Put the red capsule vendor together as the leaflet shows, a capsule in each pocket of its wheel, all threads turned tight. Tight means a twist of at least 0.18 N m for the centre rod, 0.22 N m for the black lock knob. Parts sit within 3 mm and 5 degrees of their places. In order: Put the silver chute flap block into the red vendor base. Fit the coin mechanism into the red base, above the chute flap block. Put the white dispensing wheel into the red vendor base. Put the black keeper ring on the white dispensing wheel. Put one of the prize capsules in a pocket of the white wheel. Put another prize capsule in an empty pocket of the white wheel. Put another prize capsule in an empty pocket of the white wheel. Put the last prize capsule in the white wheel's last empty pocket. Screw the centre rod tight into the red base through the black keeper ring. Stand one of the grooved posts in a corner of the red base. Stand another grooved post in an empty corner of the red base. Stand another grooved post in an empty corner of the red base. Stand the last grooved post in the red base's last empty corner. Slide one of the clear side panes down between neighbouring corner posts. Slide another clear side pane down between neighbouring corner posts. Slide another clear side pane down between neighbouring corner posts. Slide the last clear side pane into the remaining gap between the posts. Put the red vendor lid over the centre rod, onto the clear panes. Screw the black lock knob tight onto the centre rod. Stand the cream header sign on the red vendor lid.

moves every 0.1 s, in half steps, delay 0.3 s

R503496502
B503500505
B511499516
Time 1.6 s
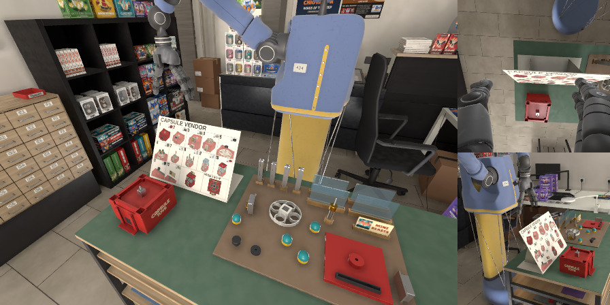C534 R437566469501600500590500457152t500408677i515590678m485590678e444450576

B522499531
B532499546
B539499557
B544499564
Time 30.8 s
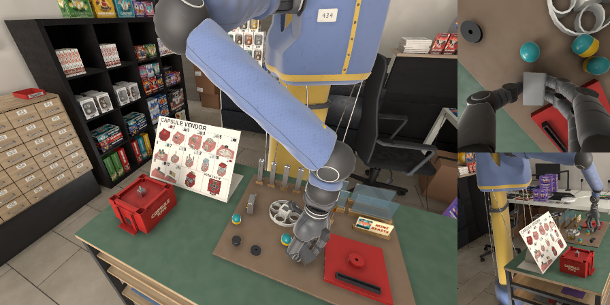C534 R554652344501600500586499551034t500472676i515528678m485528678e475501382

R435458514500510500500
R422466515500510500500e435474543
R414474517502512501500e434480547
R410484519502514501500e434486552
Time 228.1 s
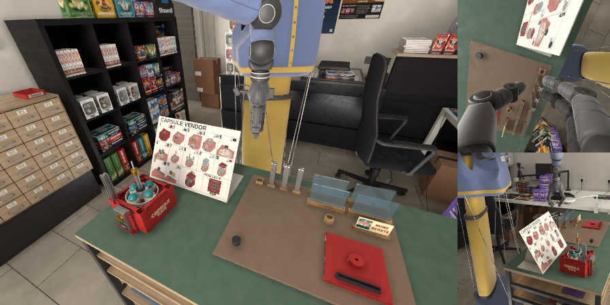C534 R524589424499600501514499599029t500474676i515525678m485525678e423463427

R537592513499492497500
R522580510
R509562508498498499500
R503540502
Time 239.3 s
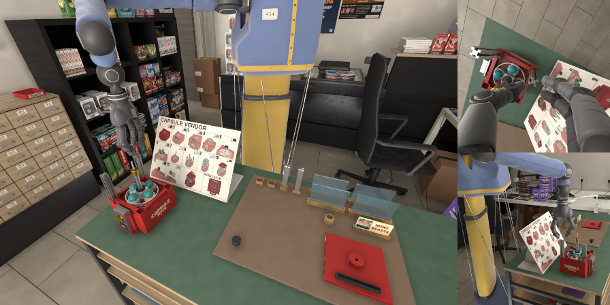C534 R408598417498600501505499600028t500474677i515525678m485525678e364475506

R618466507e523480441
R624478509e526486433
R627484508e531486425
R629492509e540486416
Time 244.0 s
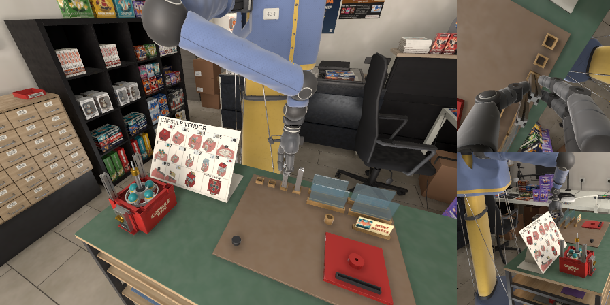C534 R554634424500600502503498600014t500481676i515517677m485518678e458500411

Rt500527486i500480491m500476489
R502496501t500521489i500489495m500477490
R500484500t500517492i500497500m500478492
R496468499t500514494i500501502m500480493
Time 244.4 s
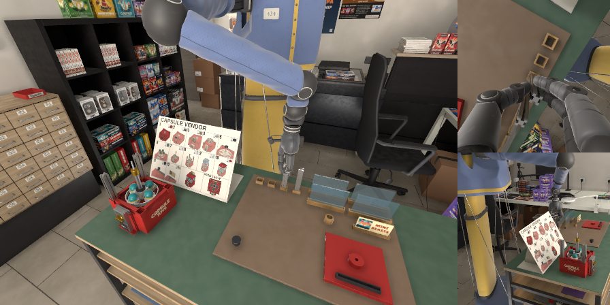C534 R554634424500600502503498600003t500486675i515505673m485519678e458500411

R484460494t500512495i500502502m500481494
R471458490t500511496i500503502m500483494
R448456480t500508497i500504502m500484494
R427458473t500506498i500505502m500485495
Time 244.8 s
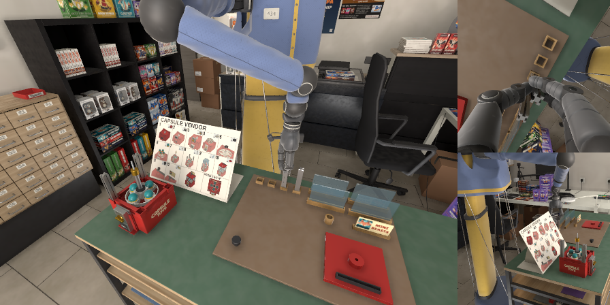C534 R553630424500600502503498600000t500487675i515501672m485520679e457498411

R409464467t500504498i500506502m500487495e406462536
R396468461500502500500t500503499i500505502m500488496e401460544
R391470458t500503498i500504501m500489496e398466552
R391472458500502500500m500488496e405470555
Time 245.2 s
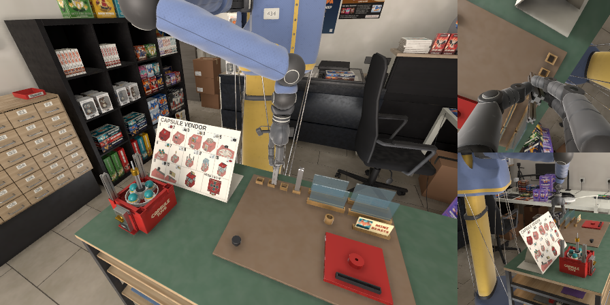C534 R539621418500600502503498600003t500487676i515505674m485520679e445490415

R390474455t500505498e409470557
R389476457499502502500t500508497i500499499m500487495e412476559
R388476456499504502500t500511496i500497499m500486495e418480561
R389478457i500496499e429482559
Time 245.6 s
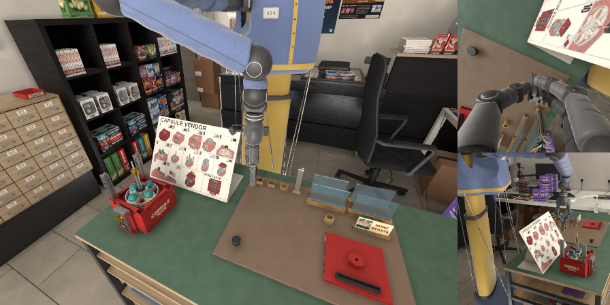C534 R515616409501600502504498600007t500484676i515509676m485518679e423482426

R388478459m500484494e434484559
R388476459500502500500m500484494e439480558
R388474456499504502500t500508497i500501500m500486495
R389476457m500487495
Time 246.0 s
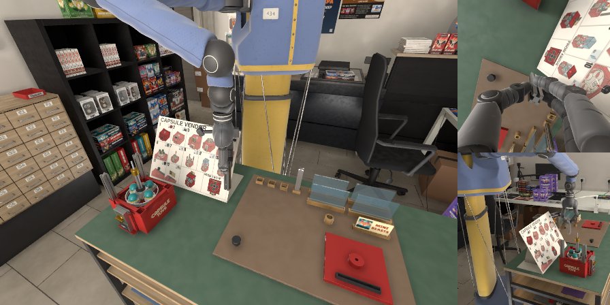C534 R490611399501600501506498600005t500485676i515506675m485519679e405476439

R390478460499502502500t500507498i500502501
R389476457t500506498i500502501m500488496e469490539
R389478457499502502500m500487495e472490534
R389482457499504502500m500489496e479494527
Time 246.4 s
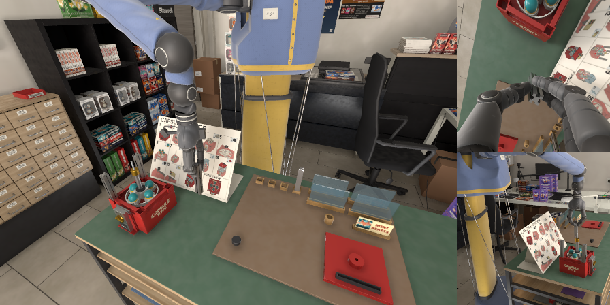C534 R464607389501600501508499600005t500485676i515506674m485518679e393472452

R393486459t500506498i500501501e488496518
R400492462t500505498e492504512
R416498468i500501500e498504503
R435508475499502502500i500501500m500490496e502508497
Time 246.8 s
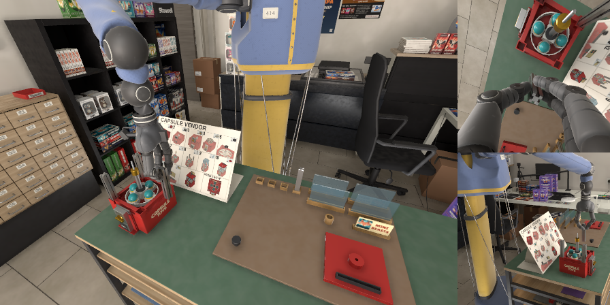C534 R439603379501600501510499600006t500485676i515508675m485518679e386470461

R457516485t500505498e504514493
R476518493m500489496e506516492
R491514499t500506498e506518492
R502508501m500488496e506514492
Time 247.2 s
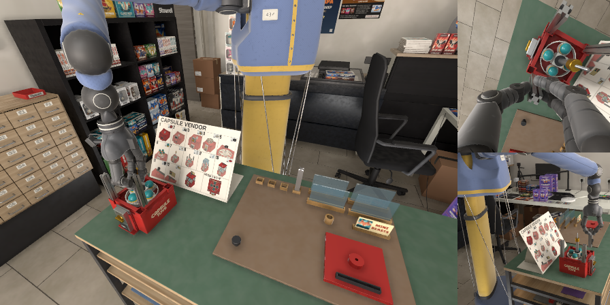C534 R421605372501600502511498599007t500484677i515509676m485518679e385470463

R503502502i500499500
R503500502
hold
Ri500501500m500490496
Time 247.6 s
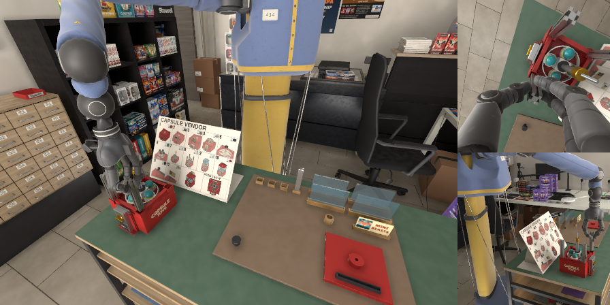C534 R419608372501600501510498599007t500484677i515509676m485518678e385472462

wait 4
R502494504
hold
hold
hold
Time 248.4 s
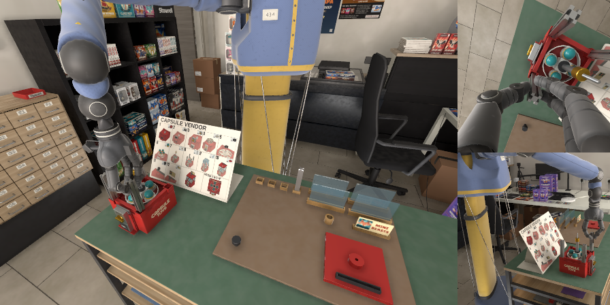C534 R419608372500600501511499599008t500484677i515510676m485518678e385472462

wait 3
R503496499502496501500
R503496499501490503500
R504498498501490503500
R503500499
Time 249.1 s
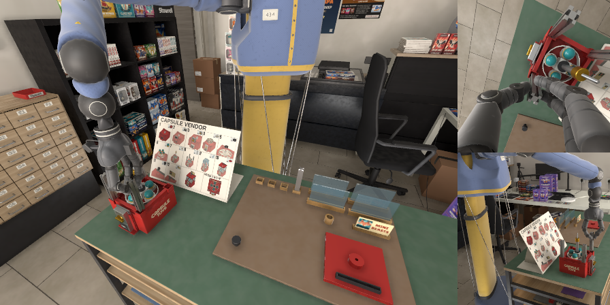C534 R419608372500600501511499599008t500484677i515510676m485518678e385472462

R502502501
R501504503
R502506504
R503508502
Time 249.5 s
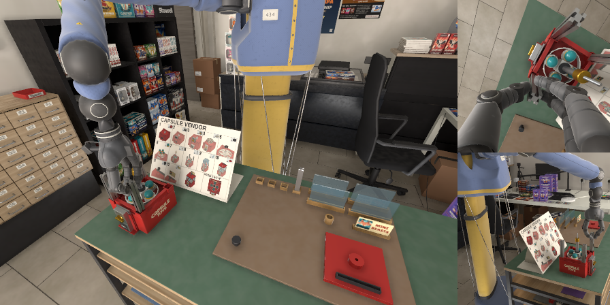C534 R419609371499600502505498600008t500484677i515510676m485518678e386472461

R503508502
R502508504
R502506504
R501506503
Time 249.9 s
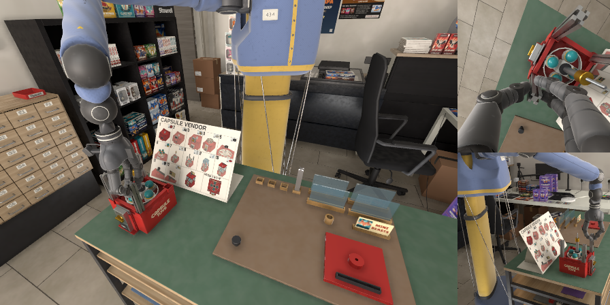C534 R419611371499600502505498600008t500484677i515510676m485518678e386473460

R502506501
hold
Ri500499500m500489496
Rt500507497m500488496
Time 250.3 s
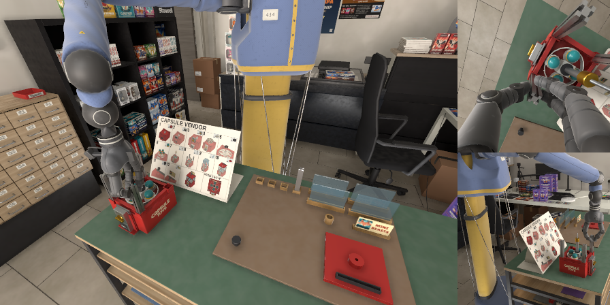C534 R419613371499600502505498600008t500484677i515510676m485518678e387474460

hold
Rt500504499m500493498
Rt500501500m500499500
Rt500498500i500502500m500501500
Rt500497500i500504500m500502500
Rt500496500i500505500m500503500
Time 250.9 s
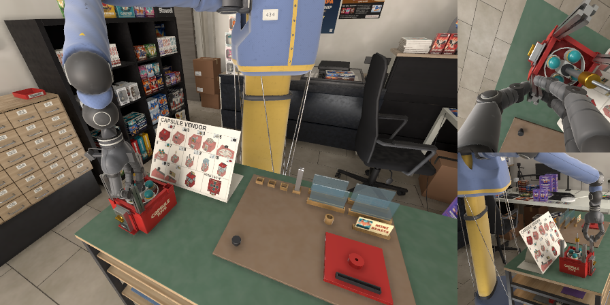C534 R419614371499600502505498600007t500484677i515509676m485518678e387474460

Rt500493500i500509501m500506500
Rt500493500i500511502m500507500
Ri500510502m500503500
Rm500501499
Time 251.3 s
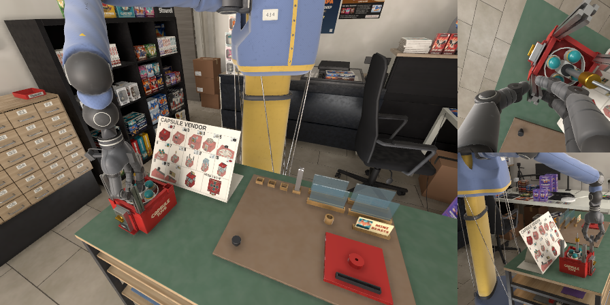C534 R419614371499600502505498600014t500480677i515513676m485521679e387475460

Ri500504501
R503492502
R503480502
R501468503
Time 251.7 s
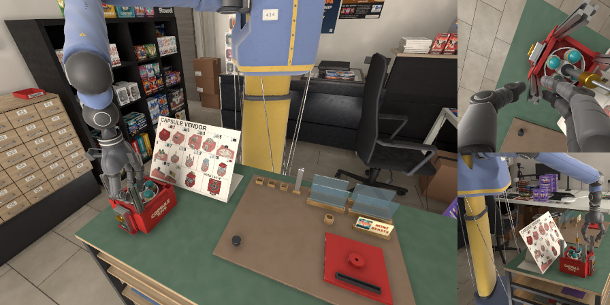C534 R419614371499600502505498600028t500474677i515523678m485525678e387475460

R501462503
R507462504
R516462506
R528462509e502484497
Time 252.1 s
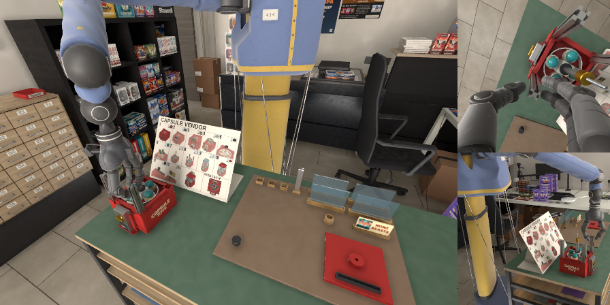C534 R419610371499600502505498600029t500474677i515524678m485525678e386473461

R549466516e508482491
R571474524i500501500
R591484533
R606490535
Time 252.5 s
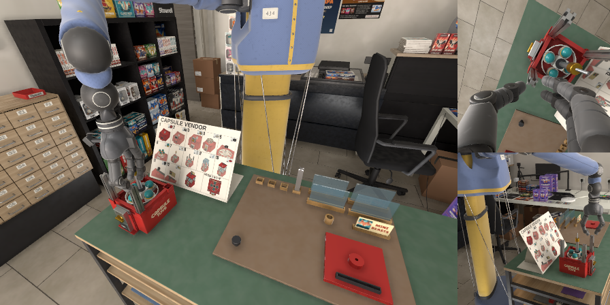C534 R423602372499600502505499600029t500474677i515524678m485525678e385469462

R616502539
R617506540e531506461
R620506540501498498500e536504457
R620508540e536508457
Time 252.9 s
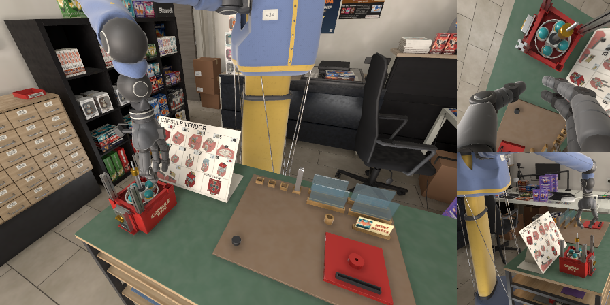C534 R444600379498600501505499600029t500474677i515525678m485525678e387468459

R619512541e540514455
R620510540e544516452
R619510541501498498500e551516450
R619508541e553516449
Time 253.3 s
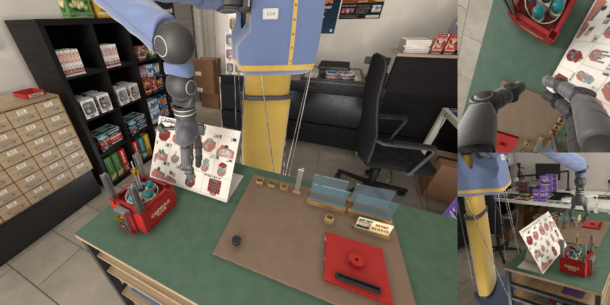C534 R470602387499600502504498600029t500474677i515525678m485525678e395469450

R620510540e563520446
R619512541e571522444
R619510541498498499500e575520446
R620508540e578522449
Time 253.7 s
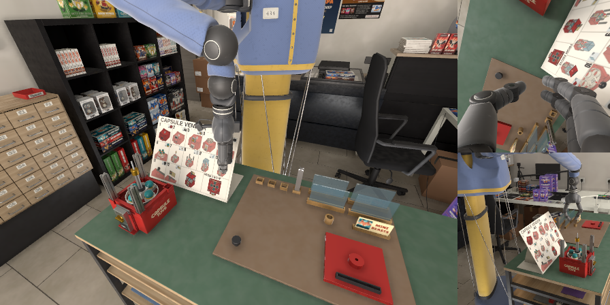C534 R496605396499600502504498600029t500474677i515525678m485525678e407471438

R619512541e582526449
R619512541e589522449
R620512540
R617518540501498498500
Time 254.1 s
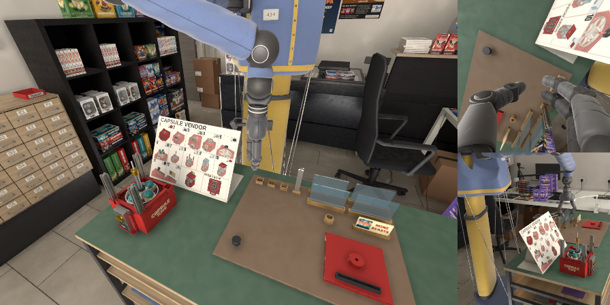C534 R522608404499600501503499600029t500474677i515525678m485525678e425475425

R611518539
R601524536e589530471
R587528532
R568528524
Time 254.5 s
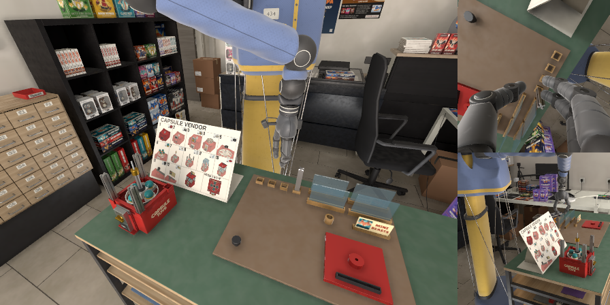C534 R548611412499600502502498600029t500474677i515525678m485525678e448481413

R542528516
R523524508
R511516505
R505508503
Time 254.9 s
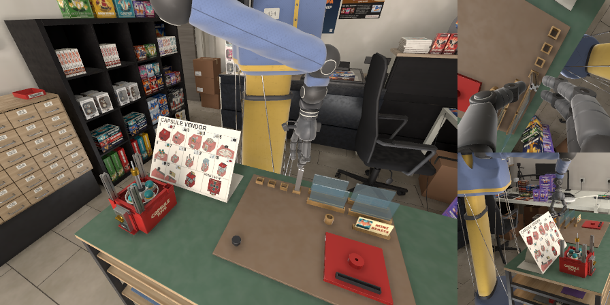C534 R565618418499600502502498600029t500474677i515525678m485525678e466488408

R503504502
hold
hold
hold
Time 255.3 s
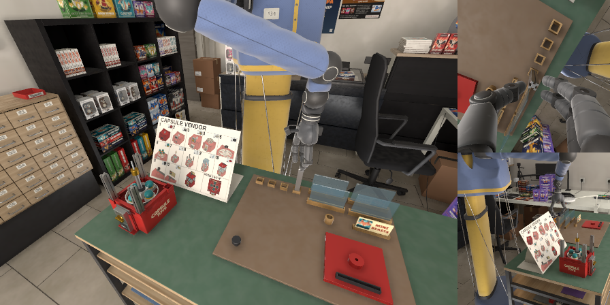C534 R567622419500600502502498600029t500474677i515525678m485525678e470491407

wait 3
R501498503
hold
R502500501
hold
